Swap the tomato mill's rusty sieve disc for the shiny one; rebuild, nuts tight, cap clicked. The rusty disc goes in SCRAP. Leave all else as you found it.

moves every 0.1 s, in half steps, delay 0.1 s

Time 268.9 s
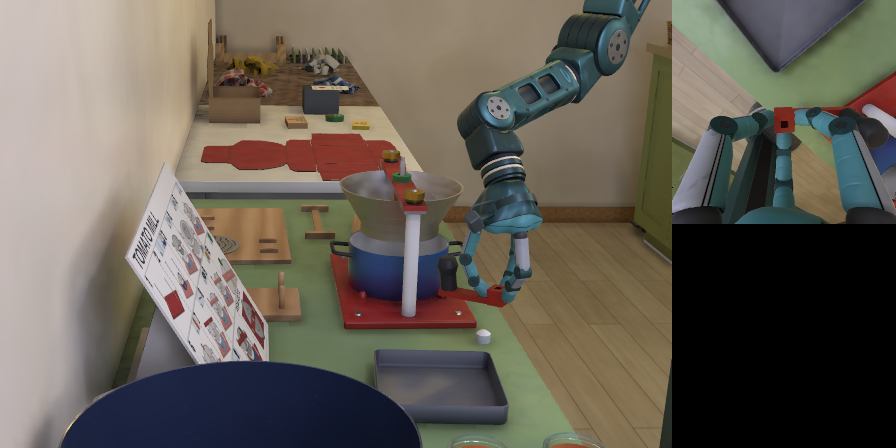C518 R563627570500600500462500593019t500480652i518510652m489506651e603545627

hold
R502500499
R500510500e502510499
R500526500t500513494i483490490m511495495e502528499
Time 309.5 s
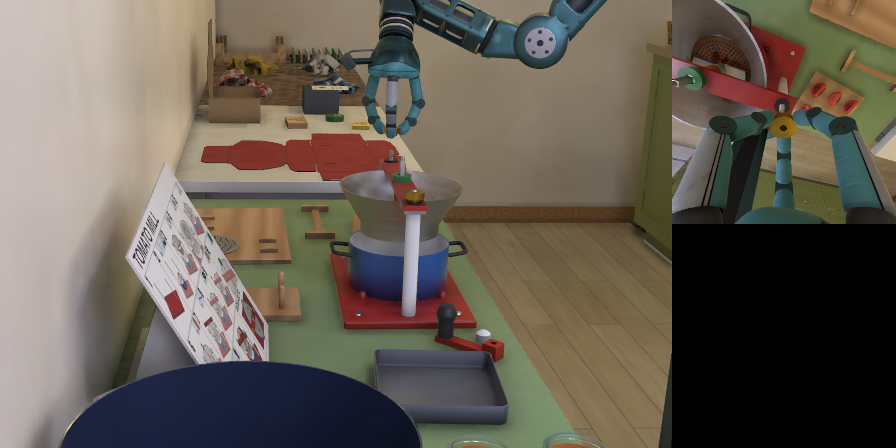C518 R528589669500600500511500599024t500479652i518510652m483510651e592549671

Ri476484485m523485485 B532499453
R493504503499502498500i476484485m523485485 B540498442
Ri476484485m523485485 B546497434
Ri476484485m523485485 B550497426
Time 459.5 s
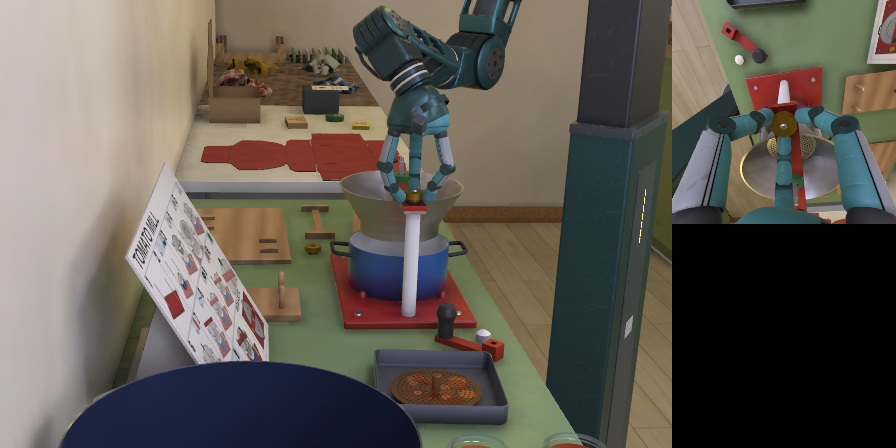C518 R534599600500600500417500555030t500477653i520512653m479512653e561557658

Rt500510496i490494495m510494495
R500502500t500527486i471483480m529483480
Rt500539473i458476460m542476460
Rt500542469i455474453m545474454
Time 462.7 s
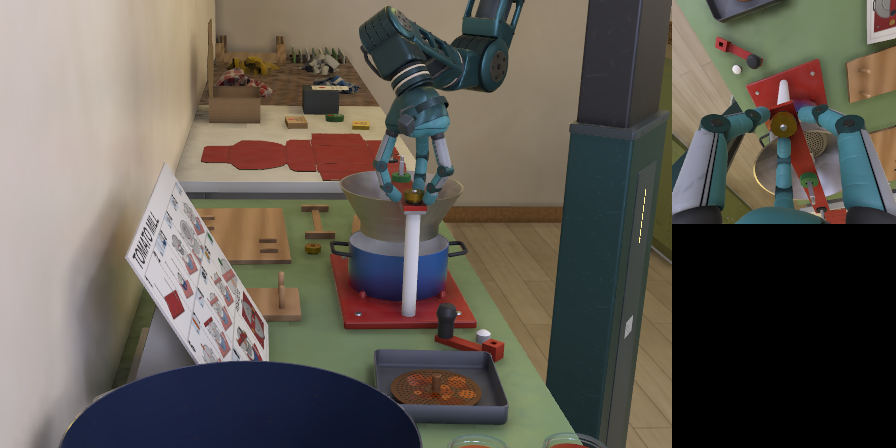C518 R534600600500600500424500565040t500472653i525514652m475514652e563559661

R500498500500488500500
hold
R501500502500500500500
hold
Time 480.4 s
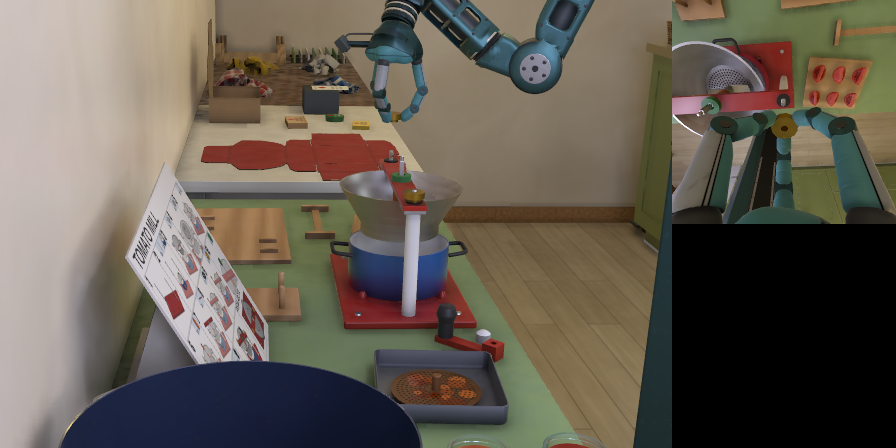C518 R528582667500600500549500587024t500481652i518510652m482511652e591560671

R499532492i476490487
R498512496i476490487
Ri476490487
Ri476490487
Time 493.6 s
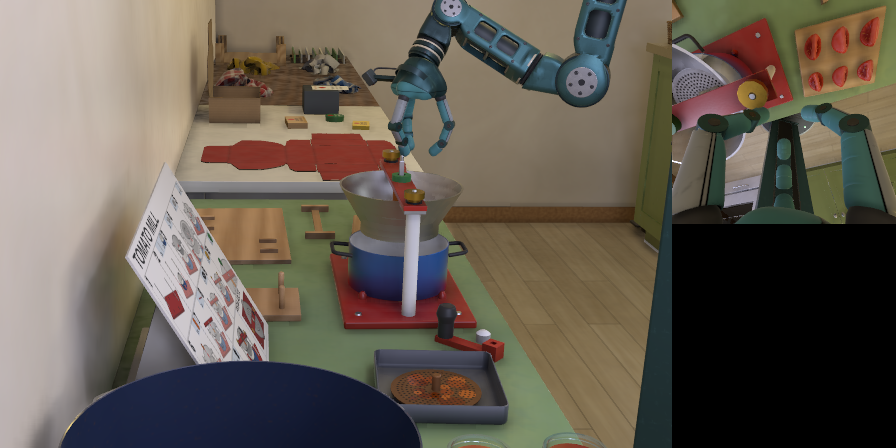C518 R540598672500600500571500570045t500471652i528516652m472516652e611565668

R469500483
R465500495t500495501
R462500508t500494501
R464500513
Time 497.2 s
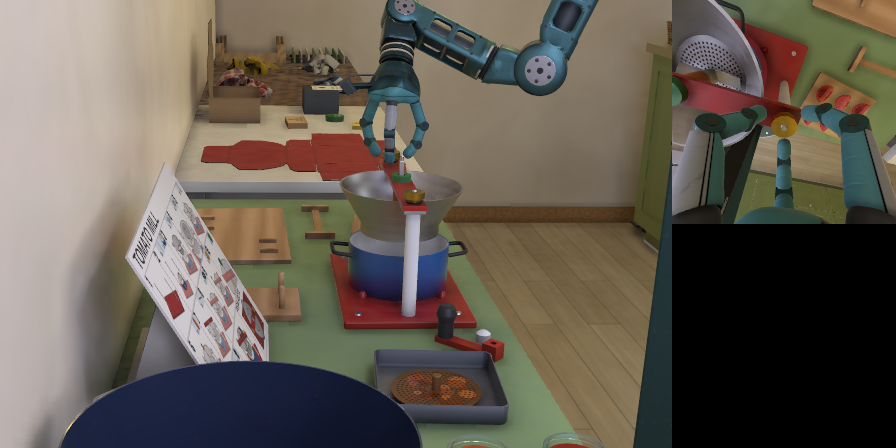C518 R529599667499600499514501599048t500468652i528516652m472516652e593561671

Rt500505500i496498500m504498500
hold
Ri496498500
Rt500505500i496498500m504498500
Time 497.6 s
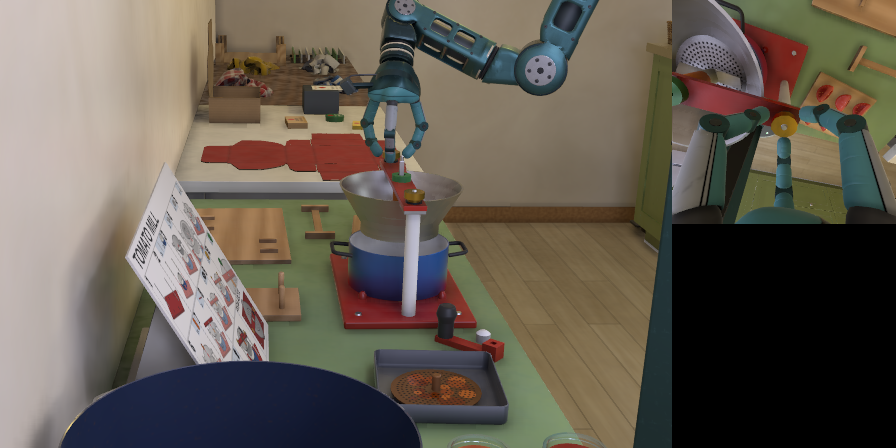C518 R529599667500600500515501599041t500472652i525514652m475514652e593561671

Ri496498500
Rt500504500i496498500m503498500
Rt500504500i496498500m504498500
Rt500504500i496498500
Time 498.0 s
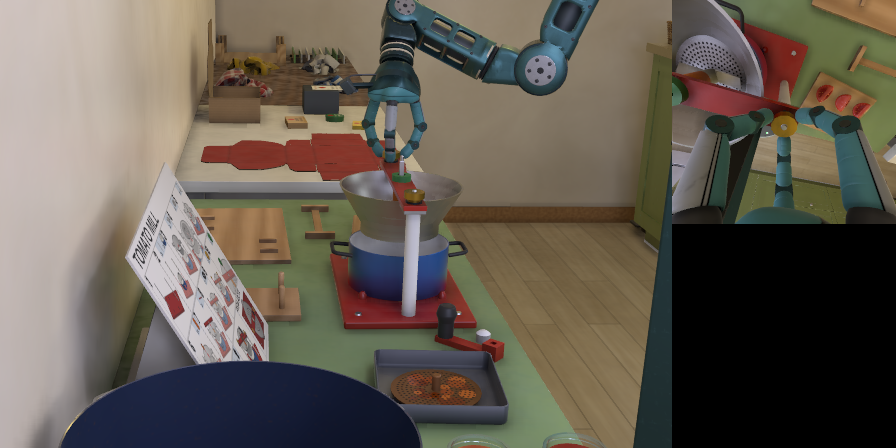C518 R529599667500600500515501599032t500477652i521512652m478512652e593561671

Rt500505500i499500500m504498500
Rt500499500m504498500
Rt500507497i490494496m508495497
Rt500523488i471483482m526485483
Rt500532481i462478471m535480472
Rt500530482i464479472
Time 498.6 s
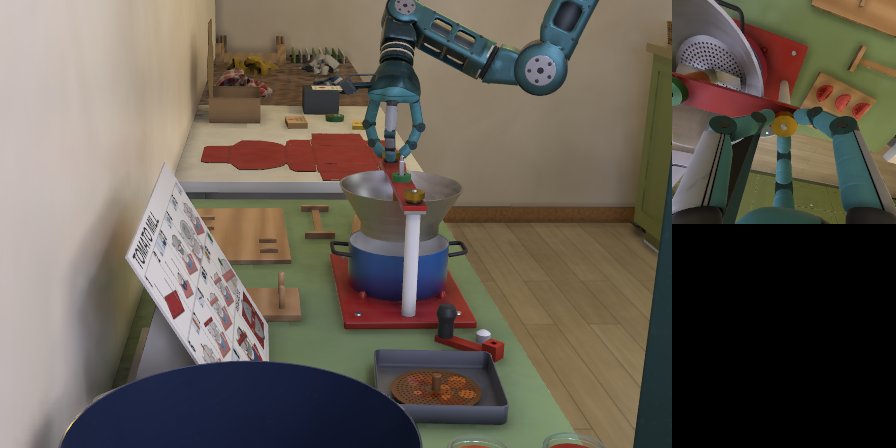C518 R529599667499600500515501599025t500479652i519511652m482510652e593561671

R502500499500508500500
R503500501500522500500
R503500501502548499500
R503500501502578499500t500532479i462478467m538478467
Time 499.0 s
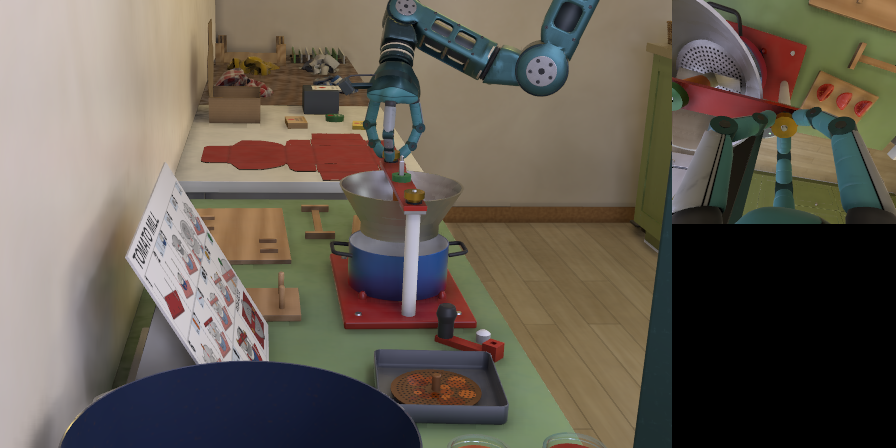C518 R528600667499600500521500598024t500481652i518510652m482510652e594561671

R503500501500600500500t500535476i458476462m541476462
R503500501498606501500t500538472i456474456m544475456
R503498501500606500500
R504498500500608500500
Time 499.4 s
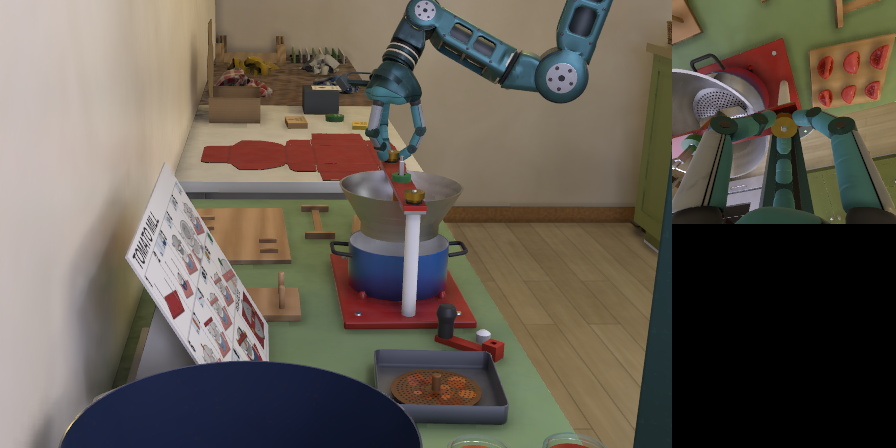C518 R528600667500600500574500567023t500481651i517510651m482510651e603564668

R504498498501586502500
R504498498501546502500
hold
hold
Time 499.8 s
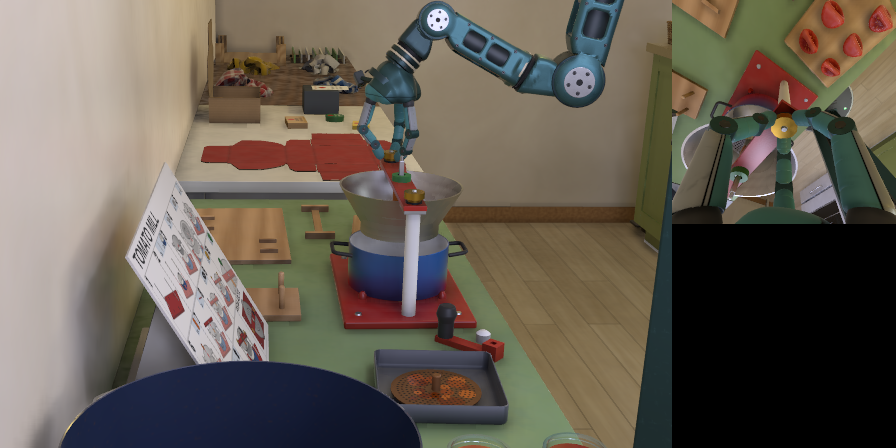C518 R528600667500600500599500516023t500481651i517510651m482510651e608565665

Rt500530481i464479470m537479469
R504498498500498500500t500511495i486492493m515491493
Rt500499500i500500501m500500501
R502500499500496500500t500499500i501500500m499500500
R502500499500484500500t500499500i501500500m499501500
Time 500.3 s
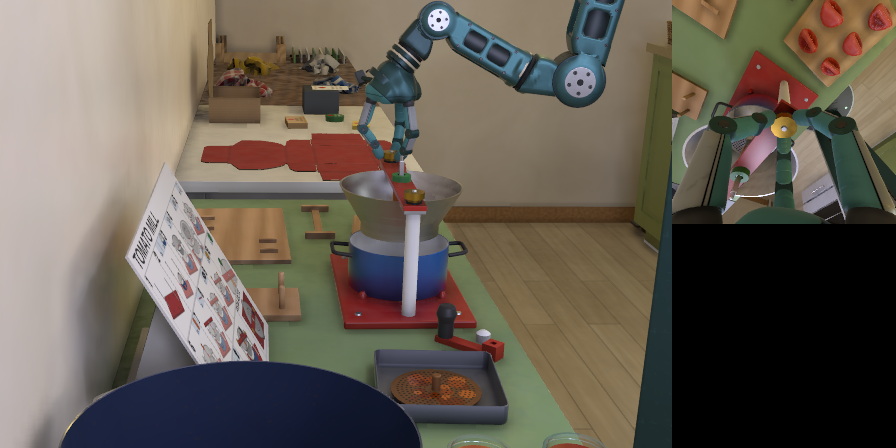C518 R529600667500600500599500516025t500480652i518511652m482511652e608565665

R502500499500466500500t500499499i501501499m498501499
R502502499500436500500t500496499i504502499m496502499
R500502500500410500500t500495500i505503500m496503500
R500500500500398500500t500495500
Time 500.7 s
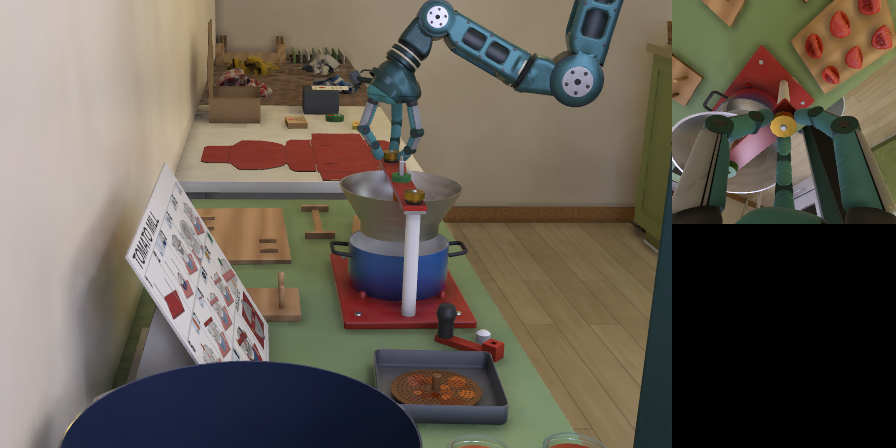C518 R529600667500600500592500540031t500476652i520512652m479512652e607564666

R498498501500396500500t500497501
R498498501500394500500t500499501
R496498502498402501500
R498500501497436499500
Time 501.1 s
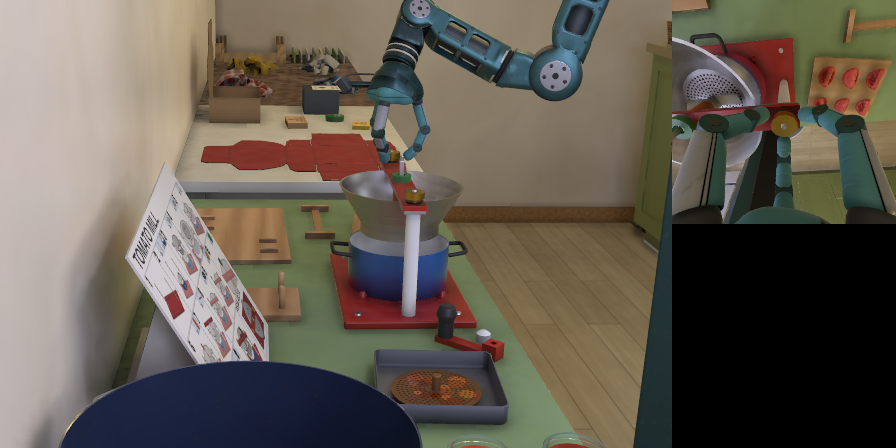C518 R529600667500600501542499591040t500471652i524514652m476514652e598562669

R500500500499474498500
hold
hold
R501500502500502500500t500503500i498499500m502499500
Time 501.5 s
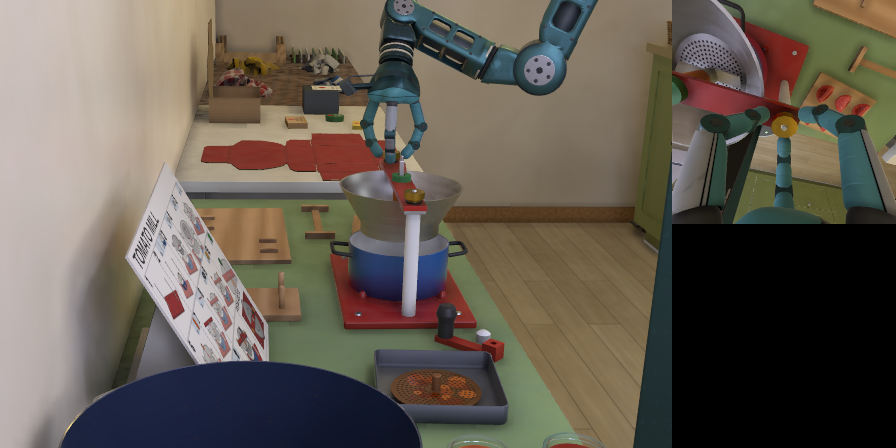C518 R529600667500600500513500599040t500472653i525514652m476514652e593561671

Rt500505500i496498500m504498500
Rt500505500
Rt500505500i496498500m504498500
Rt500505500i496498500m504498500
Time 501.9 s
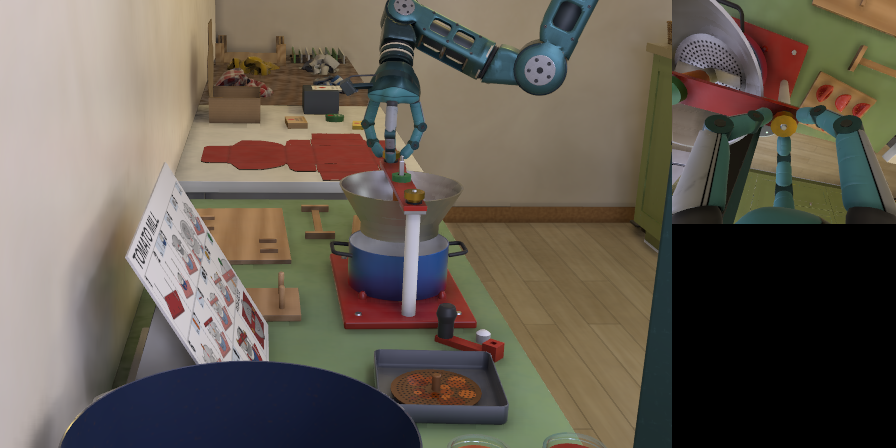C518 R529600667500600500514500599033t500476653i522513652m479512652e593561671

Rt500503500i496498500m504498500
R500500500t500500499i496498500m499500500
Rt500510496i490494495m510494495
Rt500526486i471483480m529483480
Rt500532481i465480472m536479472
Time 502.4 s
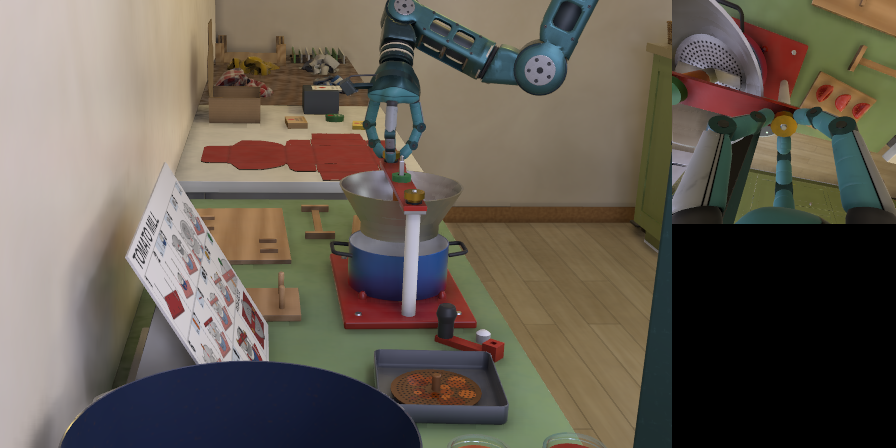C518 R529600667500600500514500599027t500478653i519511653m481511652e593561671

R500498500500502500500
R500498500500516500500
R500498500500534500500
R500498500500564500500
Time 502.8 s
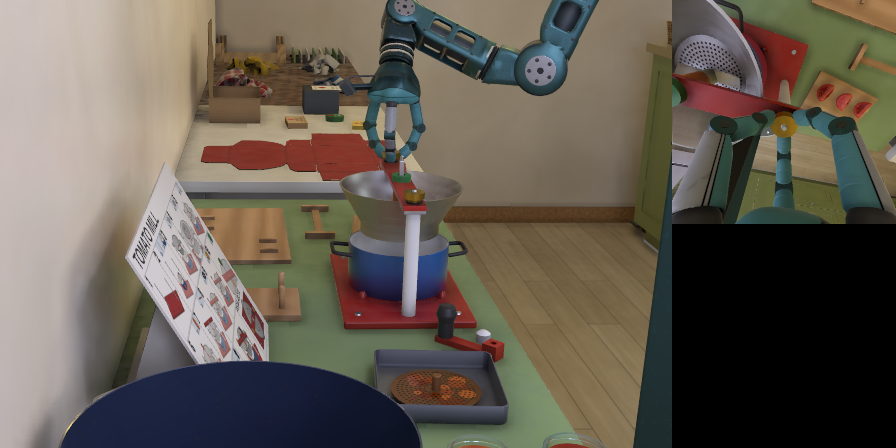C518 R529600667500600500518500598024t500480652i518510652m483510651e594561671

R500498500500590500500
R500498500501604502500
R501498502501606502500t500530481i464479471m535480472
R501498502500608500500t500532480i463478469m537479470
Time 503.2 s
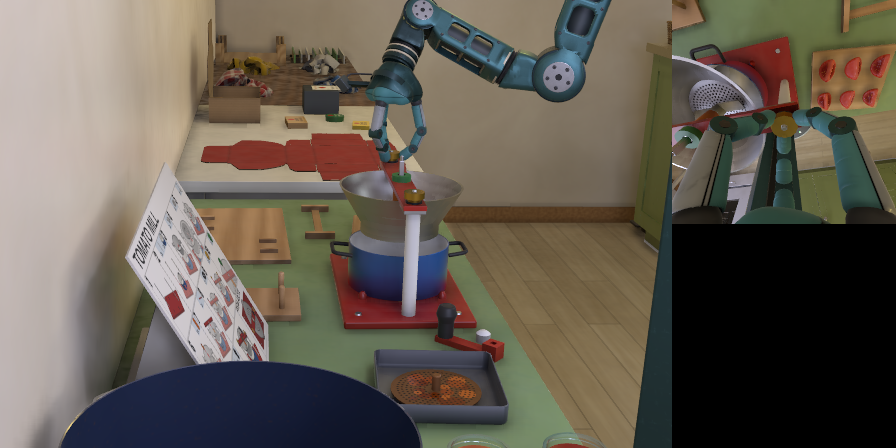C518 R529600667500600500568500573024t500480652i518510652m483510651e602563668

R501498502500600500500t500535476i459476463m540477464
R501498502501564502500t500538472i456475456m542475458
R502498504501526502500i455474455m543475457
Rt500537473
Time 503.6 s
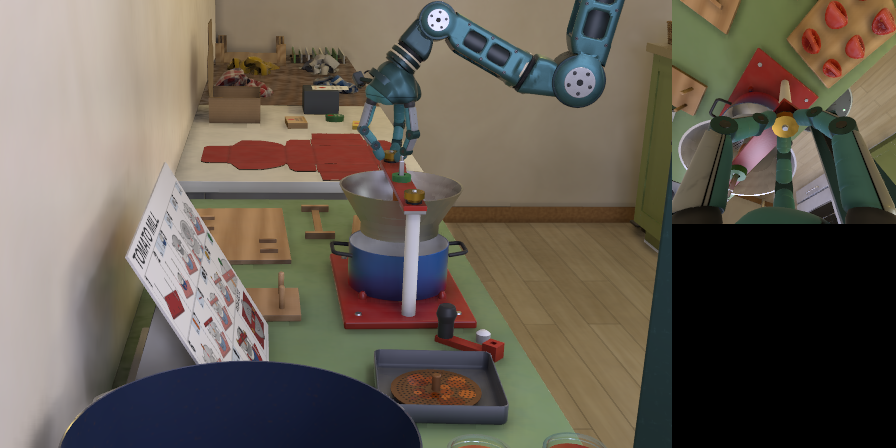C518 R528600667499600500598501518023t500482651i518511652m484509651e608565665

Ri455474456m542476458
Rt500530482i463478470m535480471
Rt500511495i485491493m514492493
Rt500499500i500500501m500500501
Rt500499500i501500500m499500500
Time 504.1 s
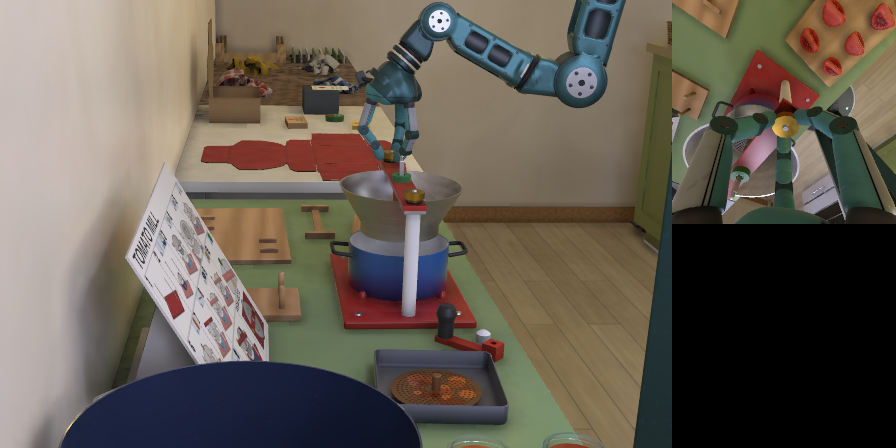C518 R528600667499600500599501516024t500481651i519511652m483510651e608565665

R502498504499498498500t500499499m499501499
R502500504499484498500t500499499i501501499m499500499
R501502502501464497500t500496499i504502499m497502499
R503502501502436499500t500494500i504502500m496503500
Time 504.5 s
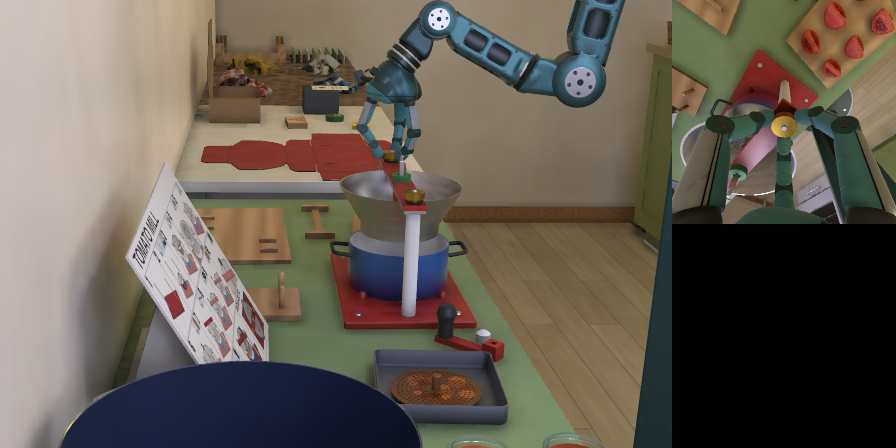C518 R529599667499600500597501523030t500478651i520512652m480512652e608565666

R503500501500410500500t500494501m495503500
R500500500500396500500t500497501m497502501
R498500501500394500500t500499501
R498500501499396498500
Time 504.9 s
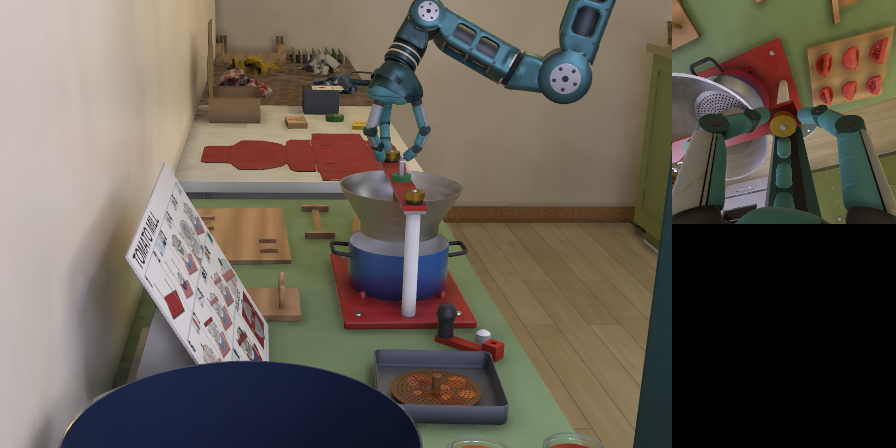C518 R529600667500600501565500576040t500472652i524514652m475514652e603564668

R498498501499402498500
R497498499498436501500
hold
hold
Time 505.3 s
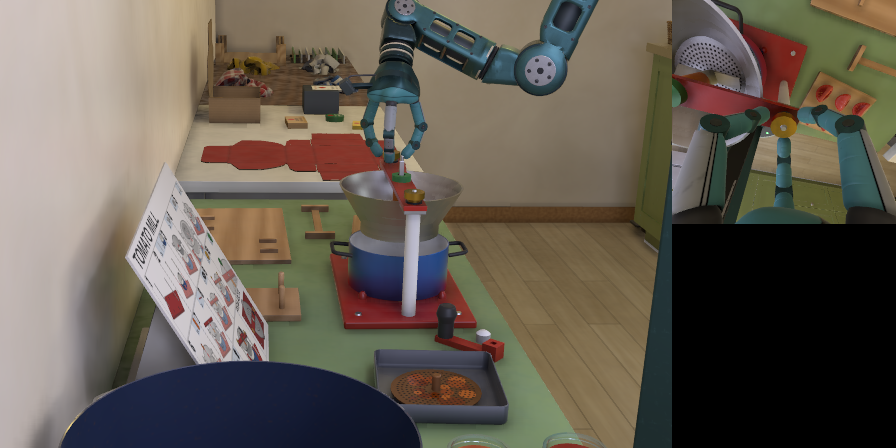C518 R528600667499600500514500599040t500472652i524514652m475514652e593561671

hold
Rt500505500i497498500m504498500
hold
Rt500505500i497498500m504498500
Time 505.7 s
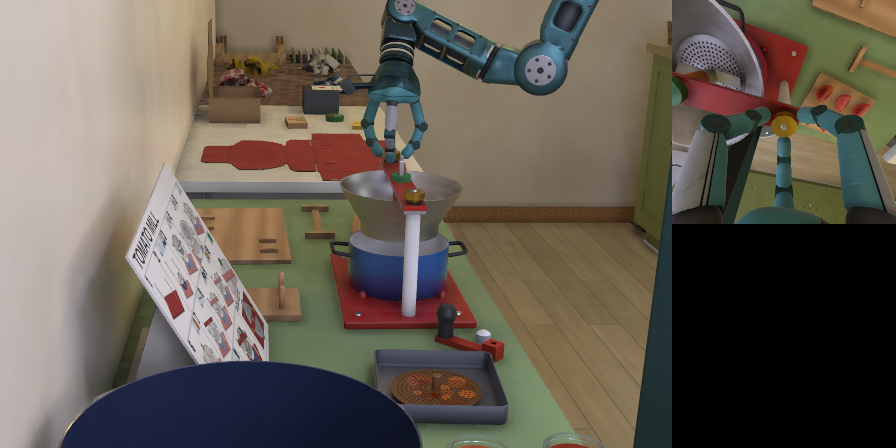C518 R529599667499600500514501599036t500474652i523513652m477514652e593561671

Rt500505500i496498500m504498500
Rt500505500m504498500
Rt500500501i496498500m504498500
Rt500501500i499500500m501500500
Rt500517492i480488489m520489489
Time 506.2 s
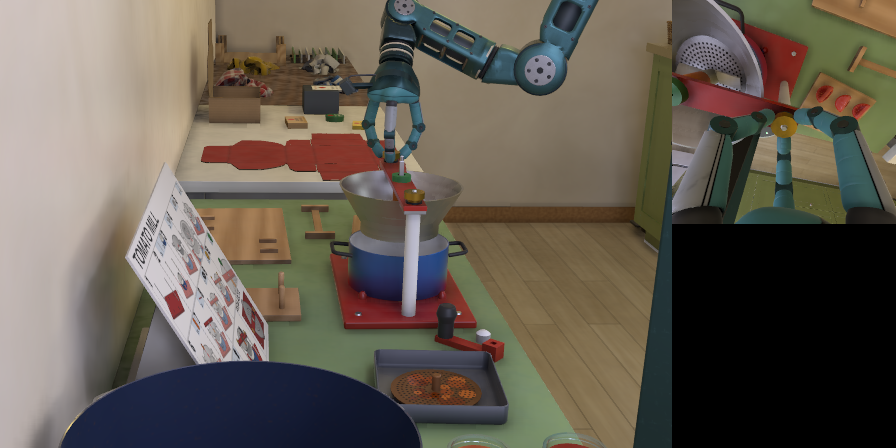C518 R529599667499600500514500599028t500478653i520511653m481511653e593561671

Rt500532480i464479471m536479471
Rt500541469i455474454m545474454
R503500501500508500500t500539470i456475456m544474455
R503498501500522500500t500538472i457475458
R503498503500550500500
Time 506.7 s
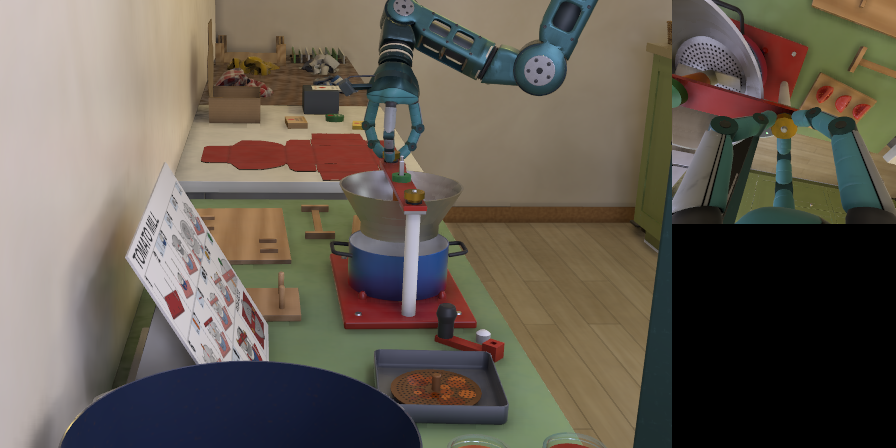C518 R528600667500600500516500599023t500482651i517510651m482511651e593561671

R503498503500580500500t500537473
R505498502500602500500
R504498500500608500500
R504498500500610500500
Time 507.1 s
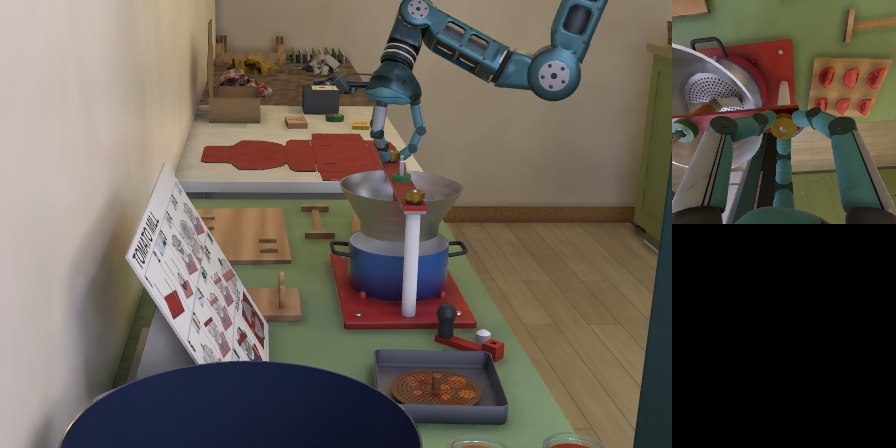C518 R528600667500600500560500580023t500481651i517510651m482510651e600563669

R504498498500612500500
R496498500502590504500t500541471i458476459m541476459
R494498501501550502500i459476460m540477461
Ri457475458
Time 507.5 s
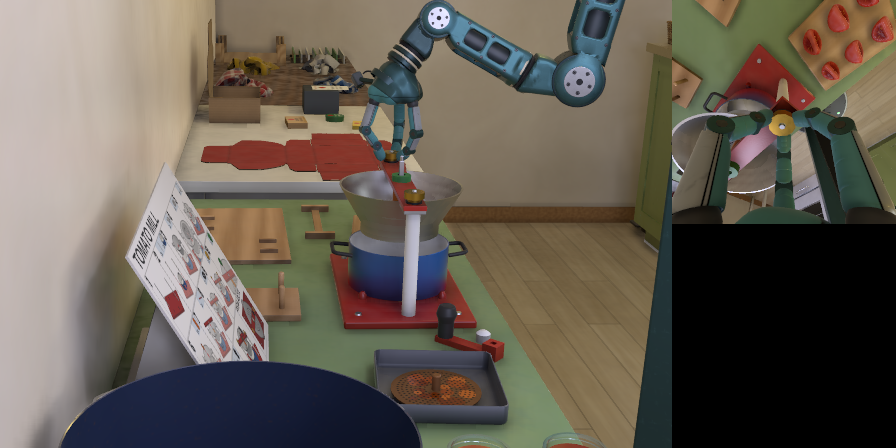C518 R529600667500600500597500523023t500478652i517510651m485509650e608565666

hold
hold
Rt500521489i472484483m523486484
Rt500501500i499500500m501500500
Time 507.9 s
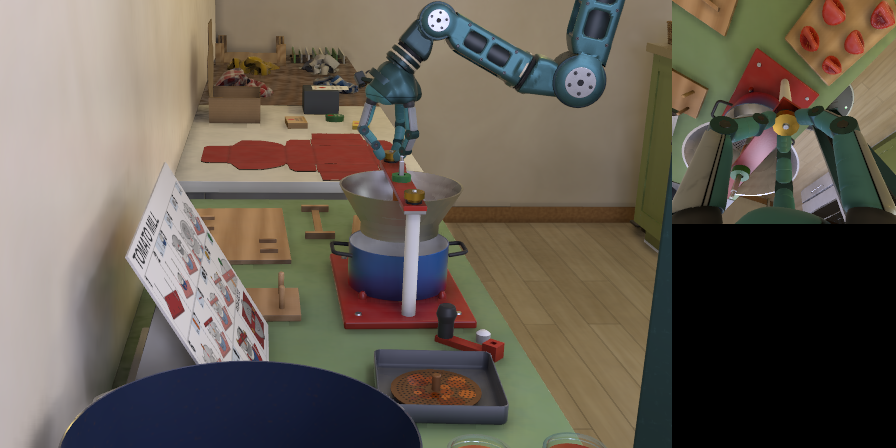C518 R529600666500600500599500517022t500481651i520511651m486508650e608565665

R501498506500502500500t500499500i500500501m499500500
R501500508500498500500t500499500i501500500m499500500
R501502506500484500500t500499499i501501500m500500499
R502502504500464500500t500499499i502501499m500500499
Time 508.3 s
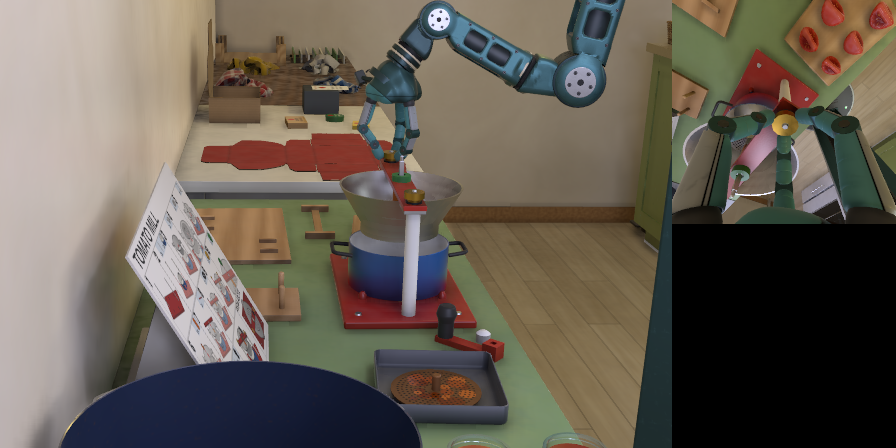C518 R529599667500600500599500517028t500478652i521512653m482510651e608565665

R502502504500432500500t500495500i504502500m496502500
R502500504500404500500t500494500i503501500m494503500
R499500503500388500500t500495501m494504501
R498498501500392500500m496502501
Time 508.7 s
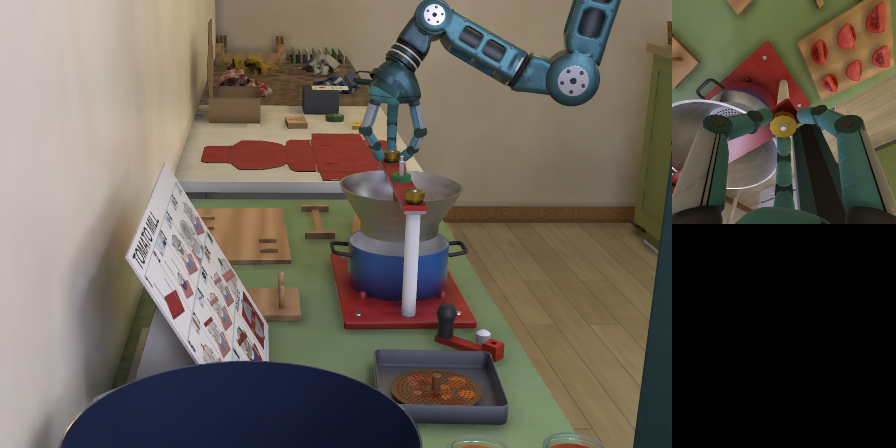C518 R529600667500600500583500556035t500474652i524514652m479512651e605564667

R497498499498430501500m499501501
hold
R502500499500496500500
hold
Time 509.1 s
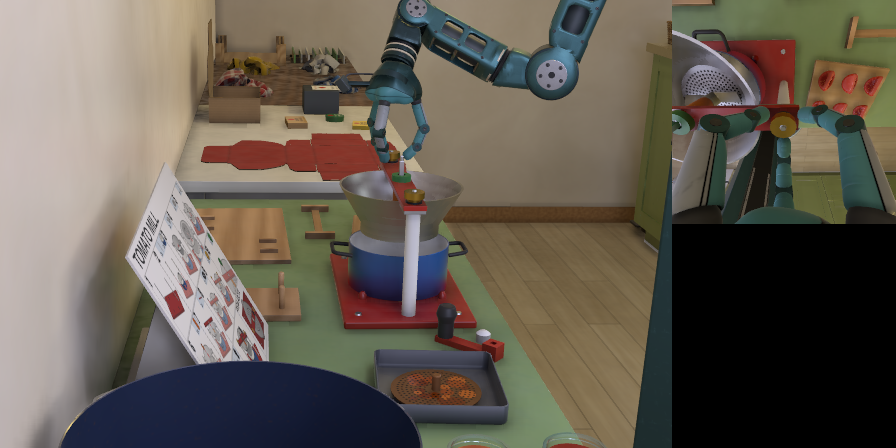C518 R528600667500600500544500590040t500471652i524514652m475514652e598562670

hold
Rt500503500i498499500m502499500
Rt500505500i496498500m504498500
hold
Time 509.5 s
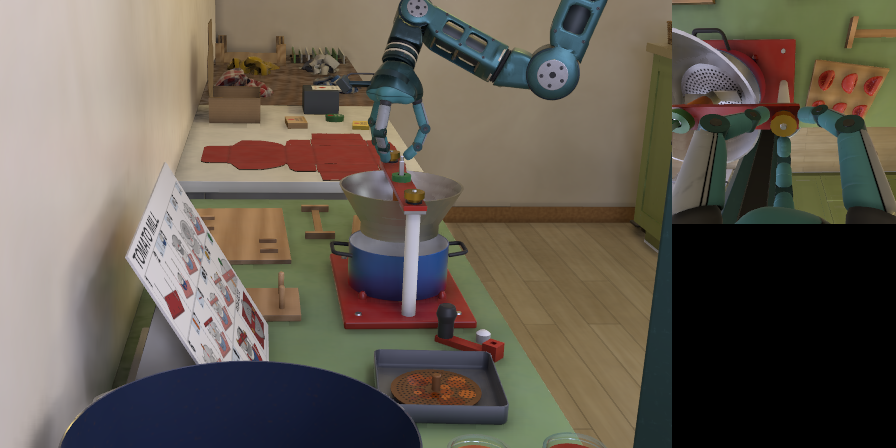C518 R529599667499600500544500590039t500472652i524514652m476514652e598562670

Rt500505500i496498500m504498500
Rt500505500i496498500m504498500
Rt500505500i496498500m504498500
Rt500499500i499499500m504498500
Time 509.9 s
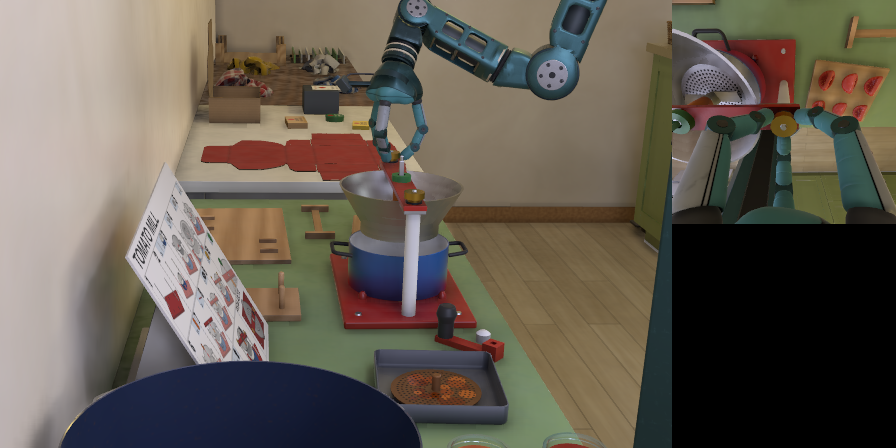C518 R529600667499600500544500590029t500477653i520511652m480512652e598562670

Rt500509496i490494495m510494495
Rt500525486i471483480m529483480
Rt500538474i458476461m542476460
R498500501500502500500t500540471i456474456m544474456
R498498501500516500500
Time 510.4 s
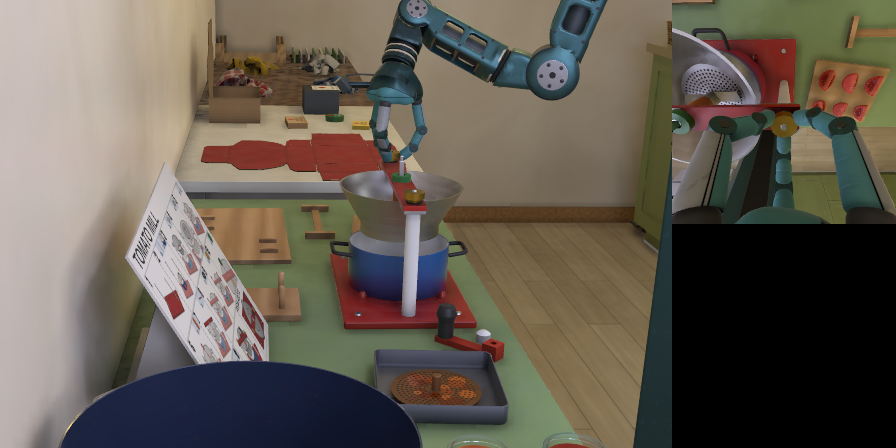C518 R529600667500600500544500590023t500480651i518510651m483510651e598562669

R499498503500534500500m543475458
R499498503500566500500t500538473
R499498503500588500500
R501498506500568500500
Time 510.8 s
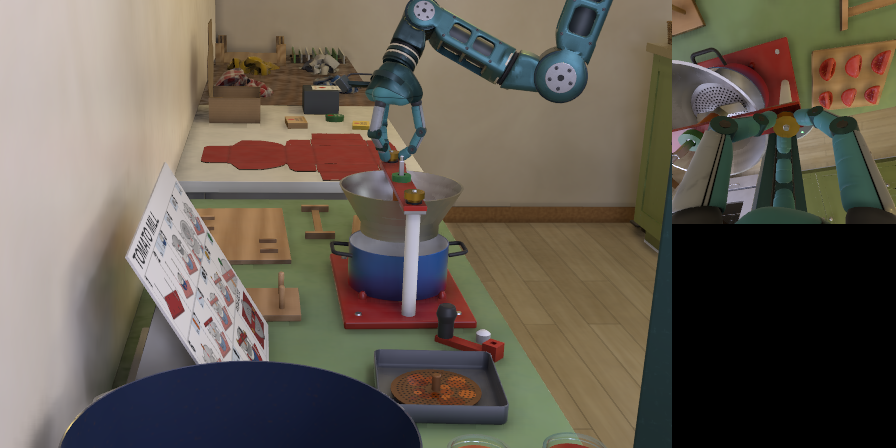C518 R529600666500600500569500572023t500483650i520511652m484509651e601563668

R505498507498534501500t500535475i454473454m544475457
R507498501i457475456m546474456
hold
R508498499502508499500
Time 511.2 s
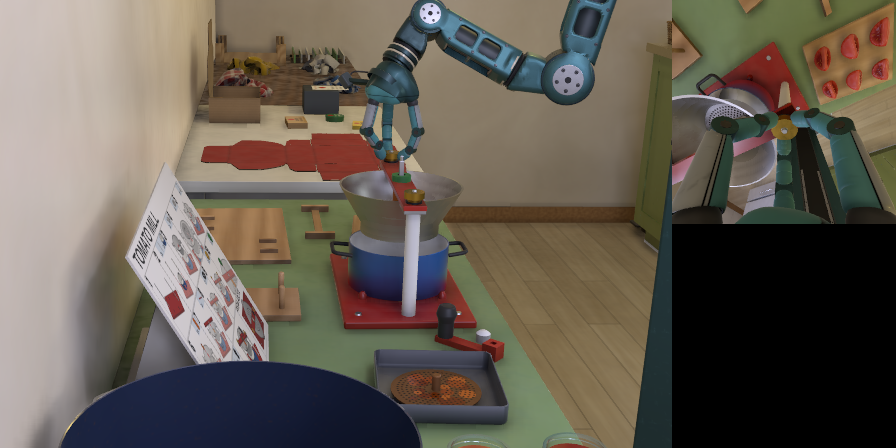C518 R528600667500600499583501556022t500483650i516509651m480512652e604564667

R508498499500520500500
R508498499500534500500
R508500499500554500500t500534476i458477458m547474455
R507500497500566500500
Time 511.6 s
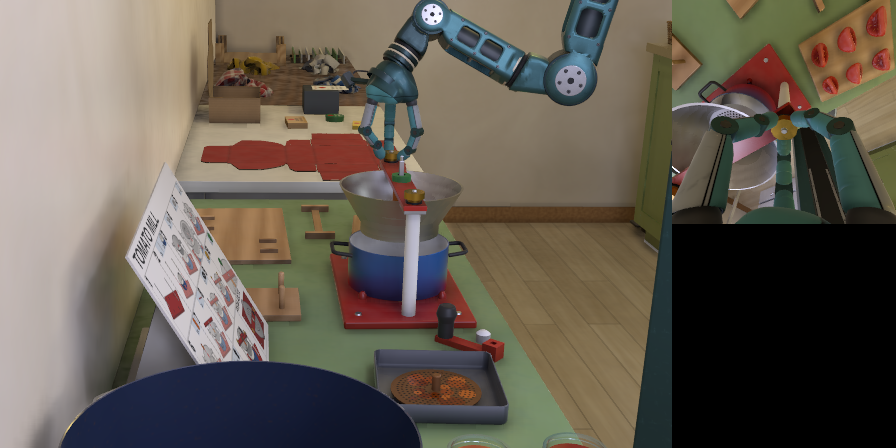C518 R528600668500600500589500545022t500483650i515509651m479512652e605564667

R507500497500550500500i458478458m548473454
R507500495500526500500i458478458m548473454
Rt500538473i458478459m546474454
Ri459478460m545475456
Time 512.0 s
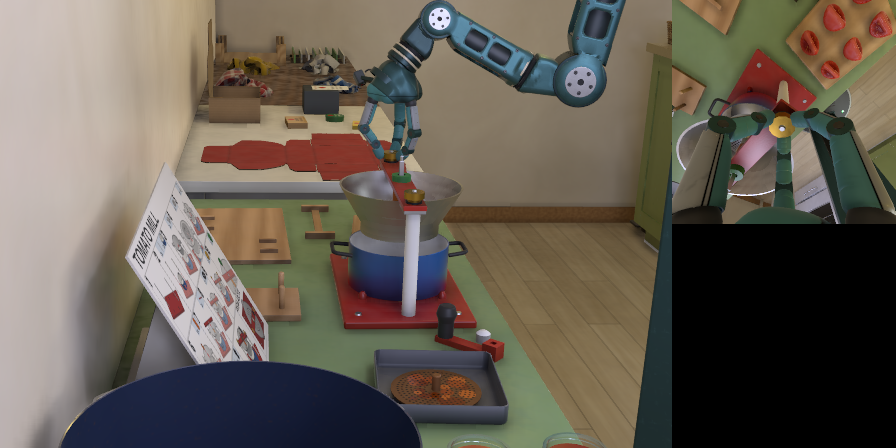C518 R529600668499600500598501521023t500479652i515509650m482510651e608565666

Rt500532481i466482472m537479470
R498500496t500512495i487493493m515492493
Rt500499500i500500501m500500501
Rt500499500i501500500m499500500
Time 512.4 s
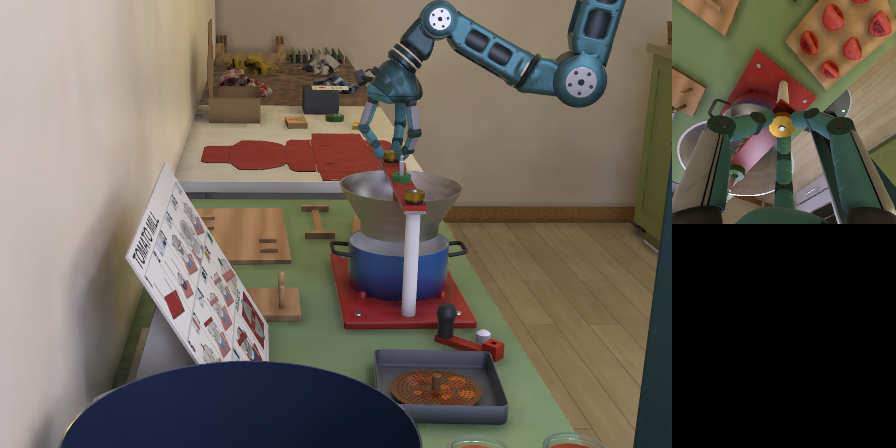C518 R529599668499600500598501521024t500478652i516509651m482511652e608565666

Rt500499500i501501500m499501500
Rt500498500i501500499m499501499
Rt500494500i505503499m496502499
R500500500t500492500i509505500m493504499
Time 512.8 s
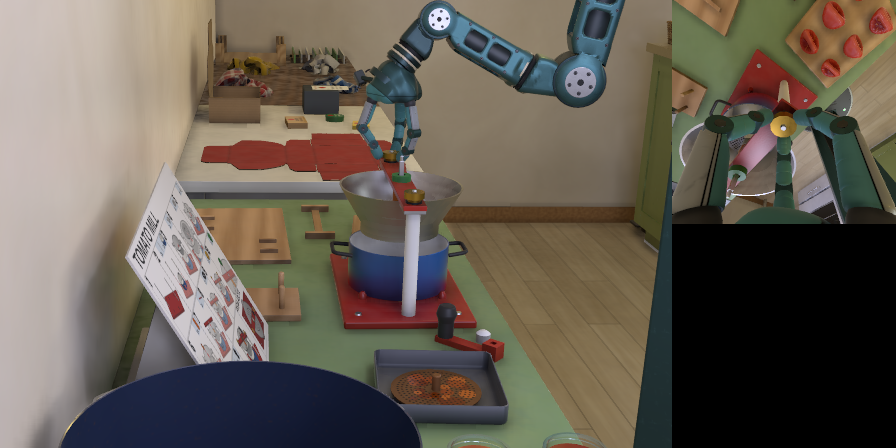C518 R529600667500600500598500519030t500476652i519511652m479512652e608565666

Rt500495500i510506500m494504500
Rt500497500i506503501
Ri502501501
R500498500
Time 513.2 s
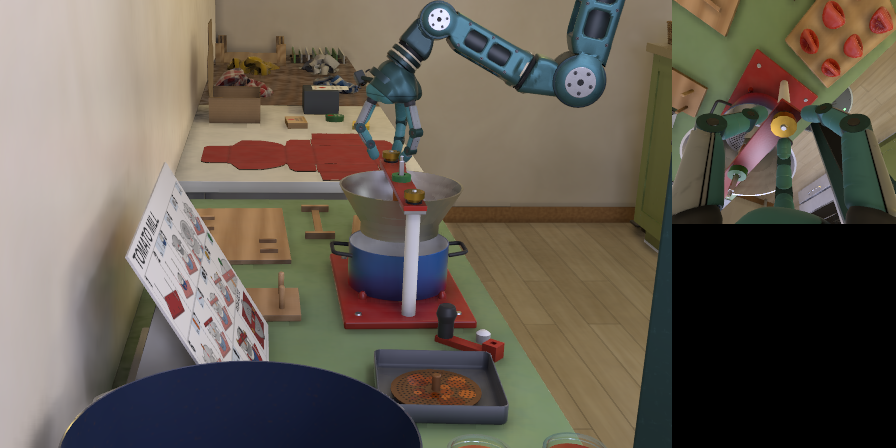C518 R529599667500600500598500519046t500469652i528516652m473515652e608565666

R500492500
R500470496500498500500
R501450487500496500500
R504446455500484500500
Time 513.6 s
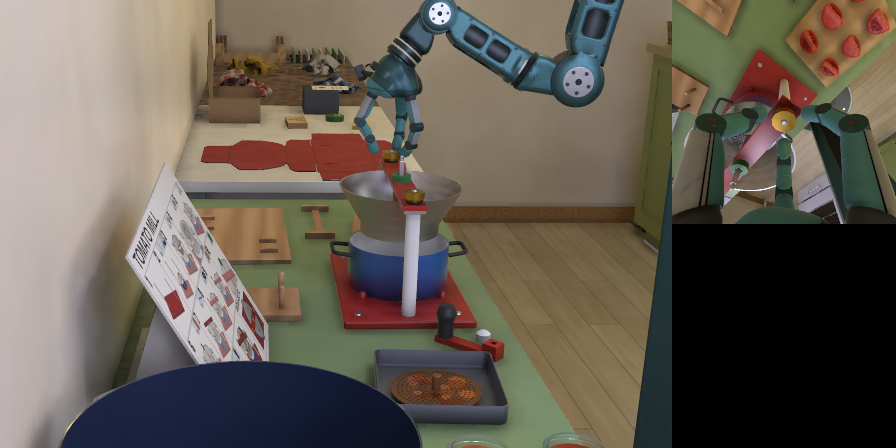C518 R529595667500600500598500520046t500469652i527516652m473516652e607565666

R510454422500472500500
R514468400499464498500
R518480394499462498500
R520488395500462500500
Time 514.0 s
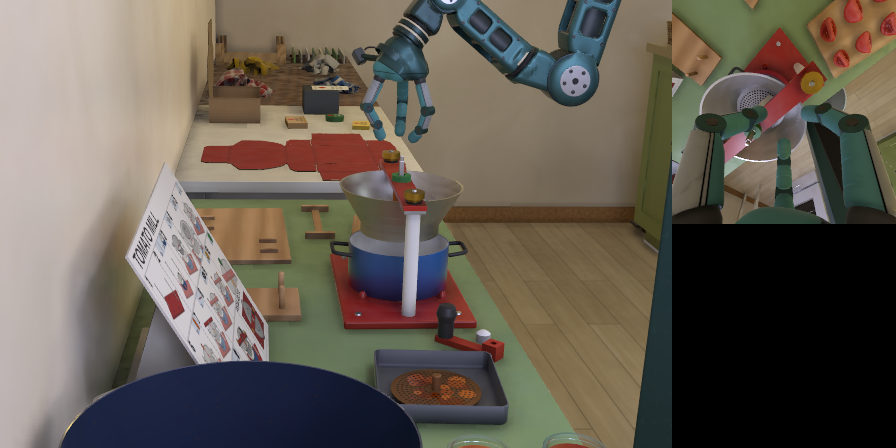C518 R531587651500600500592500539046t500469652i527516652m473516652e603564663

R522494399500460500500
R525500402499460498500
R526504404497460499500
R529508407497460499500
